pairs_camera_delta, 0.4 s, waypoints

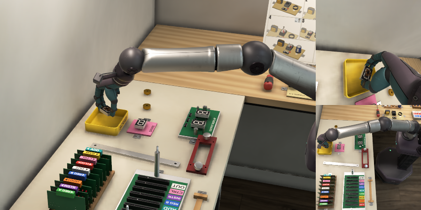R -160 14 1676, -1 87 49, -64 -39 67, 38, tips 15 20 124, 25 73 125, 7 73 125, -10 43 56, -22 42 50. Base. Camera 898, 2 -87 -49

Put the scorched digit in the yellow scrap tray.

position x=-1 y=+21 z=+11 rotation rx=+0.0 ry=-0.2 rz=+0.0 grip=-15 thumb thumb_x=+3 thumb_y=+25 thumb_z=-6 index index_x=-2 index_y=-14 index_z=-3 middle middle_x=-1 middle_y=-14 middle_z=-4 ring ring_x=+0 ring_y=+0 ring_z=+0 little little_x=+1 little_y=+0 little_z=+0 | base forward=+0 left=+0 turn_left=+0.0
